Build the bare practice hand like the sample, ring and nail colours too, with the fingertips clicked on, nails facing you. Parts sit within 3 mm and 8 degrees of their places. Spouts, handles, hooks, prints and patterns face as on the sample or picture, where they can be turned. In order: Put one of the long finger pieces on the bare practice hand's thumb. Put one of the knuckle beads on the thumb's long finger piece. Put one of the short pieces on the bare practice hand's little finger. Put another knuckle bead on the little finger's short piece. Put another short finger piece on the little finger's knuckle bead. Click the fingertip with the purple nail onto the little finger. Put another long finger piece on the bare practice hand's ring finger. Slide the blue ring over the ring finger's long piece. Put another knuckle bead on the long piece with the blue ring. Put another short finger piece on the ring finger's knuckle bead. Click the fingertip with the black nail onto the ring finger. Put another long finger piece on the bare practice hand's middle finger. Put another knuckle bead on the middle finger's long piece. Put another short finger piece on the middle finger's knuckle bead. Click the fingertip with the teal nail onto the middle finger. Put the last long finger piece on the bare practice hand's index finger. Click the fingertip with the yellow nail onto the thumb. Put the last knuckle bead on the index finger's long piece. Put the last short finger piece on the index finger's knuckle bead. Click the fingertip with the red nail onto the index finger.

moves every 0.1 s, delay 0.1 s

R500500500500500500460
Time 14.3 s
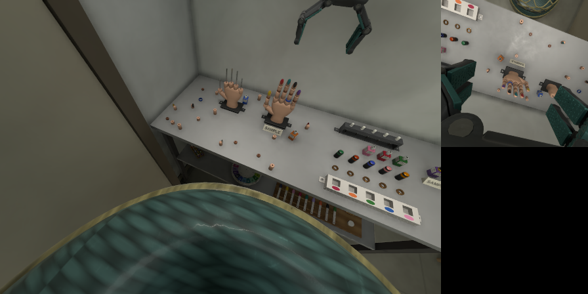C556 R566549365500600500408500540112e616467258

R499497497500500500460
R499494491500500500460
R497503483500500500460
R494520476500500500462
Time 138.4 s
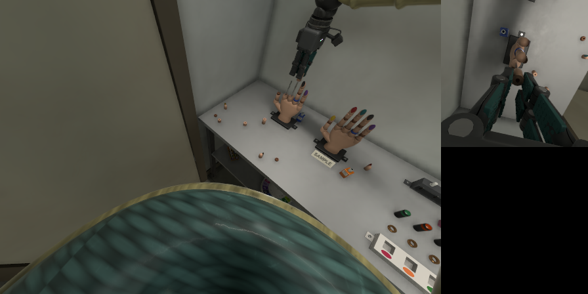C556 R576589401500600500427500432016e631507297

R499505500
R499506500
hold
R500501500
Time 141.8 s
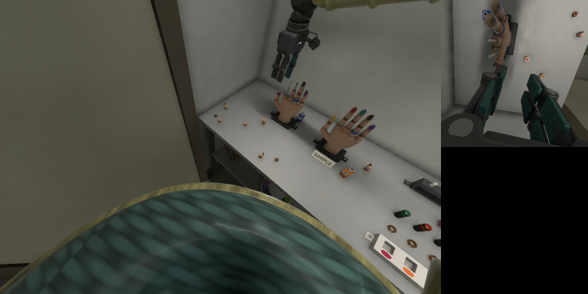C556 R557592401501600500419500442035e622504302

R453528502500512501500e469503523
R453530502500512501500e469504522
R453531502500512500500e467505522
R453530502501512500500e466506522
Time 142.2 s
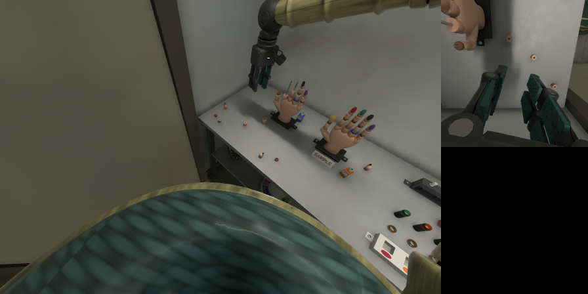C556 R536604402500600499409500458035e608505312

R453530501501512500500e465507521
R454530500500512500500e464508520
R455530500500512500500e463509519
R454529501501512501500e462511519
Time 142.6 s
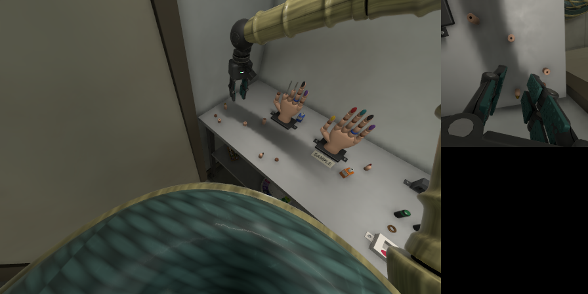C556 R516617402501600499403501475035e592508322

R454529502501512501500e461512518
R458530503500511500500e462515517
R465529504500509500500e466517515
R478524504501505500500e479514510
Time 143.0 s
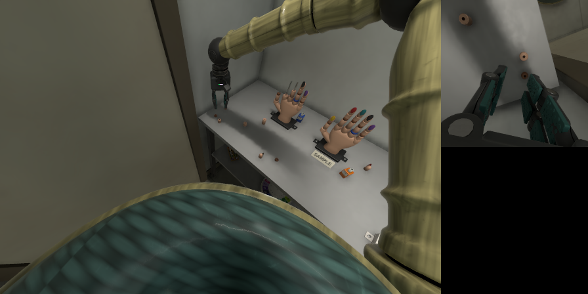C556 R497631403501600499400500492035e575514330

R490517502501502501500e490510507
R497509500e497505503
R499503500e500502501
hold
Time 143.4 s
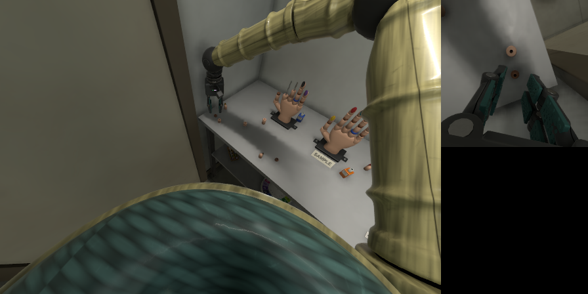C556 R493637404500600500400500495035e568518333

hold
R502499500
hold
R500503501
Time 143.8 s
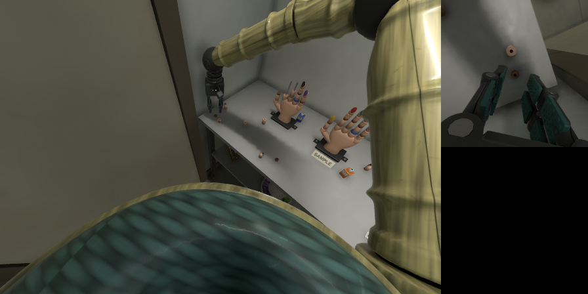C556 R493637404500600500400500495035e568518333

R499509503
R500514505
R500518506
R499519505
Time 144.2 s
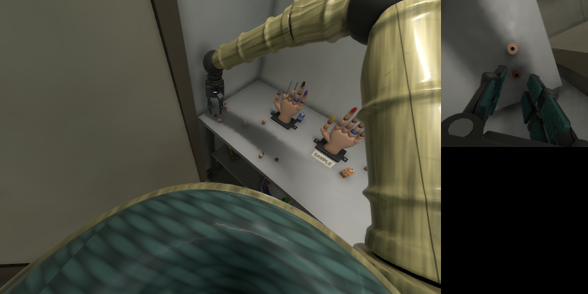C556 R493641406500600500400500495035e567521334

R499516502
R500510501
hold
hold
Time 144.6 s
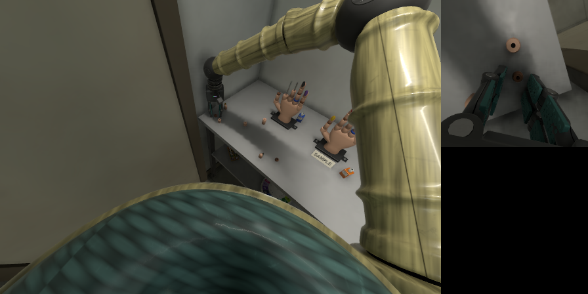C556 R493647407500600500400500495035e566525336

hold
R500499499500500500465
hold
R500500500
Re502503501
